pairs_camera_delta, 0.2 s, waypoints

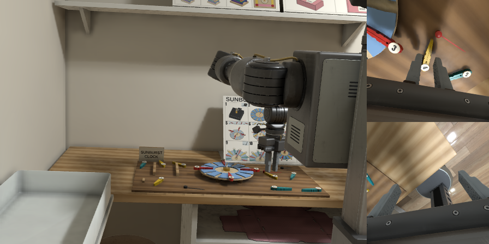R 719 -3 1434, -5 98 18, 89 13 -43, 110. L 328 173 1566, -5 98 18, 88 -4 47, 23. Camera 488, 5 -98 -19

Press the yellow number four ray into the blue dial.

R: position x=+0 y=+0 z=+0 rotation rx=+0.1 ry=-0.7 rz=-0.4 | L: position x=-1 y=+0 z=+0 rotation rx=+0.0 ry=+0.2 rz=+0.0
